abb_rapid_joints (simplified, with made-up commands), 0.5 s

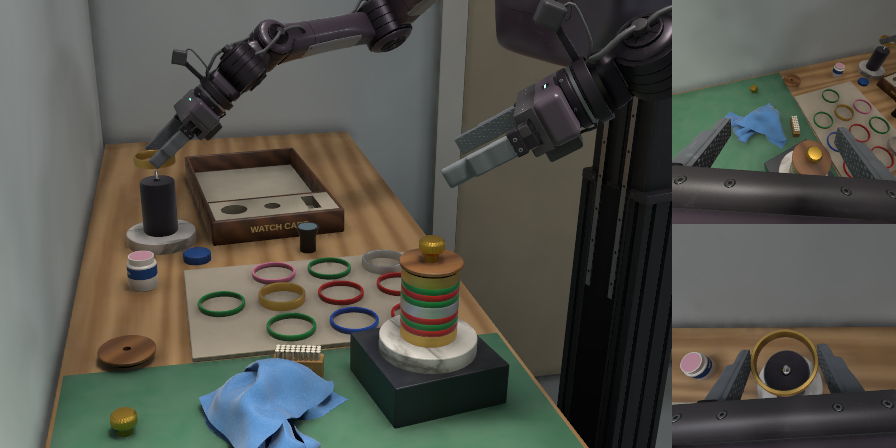R joints 20 49 -28 94 -25 -44 -107, 644 -333 162, 74 -10 -66, -13 -99 0, 69. L joints -20 47 44 122 -74 2 -123, 458 332 323, 67 -51 -54, -61 -79 -1, 110. Torso joints 822. Base. Camera 922 1054 587, -37 -85 -37, -91 40 0
T_ROB_R: MoveAbsJ [20.0,48.7,-28.0,93.8,-24.6,-43.9,-107.5], v10, fine, tool0;
T_ROB_R: g_MoveTo 68.9;
T_ROB_L: MoveAbsJ [-19.7,46.8,43.5,122.3,-74.0,2.2,-122.7], v10, fine, tool0;
T_ROB_L: g_MoveTo 110.0;
Set_torso [821.5];
Set_base [0.0,0.0,0.0];

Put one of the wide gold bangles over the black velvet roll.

T_ROB_R: MoveAbsJ [19.4,47.9,-31.3,91.1,-19.3,-42.0,-110.1], v60, fine, tool0;
T_ROB_R: g_MoveTo 63.1;
